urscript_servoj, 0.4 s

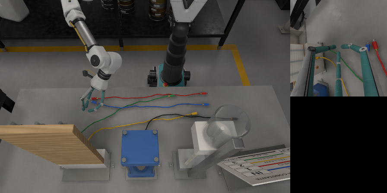R joints 98 73 -113 108 -138 72 95, 569 -507 876, 46 -48 -74, -52 53 -67, 20, tips 0 -17 200, 14 8 200, -15 8 200. Torso joints 353. Base. Camera 980 -196 1738, -50 -2 -87, -4 100 0
servoj([1.7143, 1.2716, -1.9718, 1.8802, -2.4104, 1.2522, 1.6591])
rq_move(225)
set_thumb([0.000, -0.017, 0.200])
set_index([0.014, 0.008, 0.200])
set_middle([-0.015, 0.008, 0.200])
set_torso([0.353])
set_base([0.000, 0.000, 0.0000])

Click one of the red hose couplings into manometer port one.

servoj([1.6663, 1.1703, -1.9703, 1.9182, -2.3603, 1.5422, 2.0388])
set_thumb([0.000, -0.017, 0.199])
set_middle([-0.014, 0.009, 0.200])
set_base([0.000, 0.000, -0.0001])
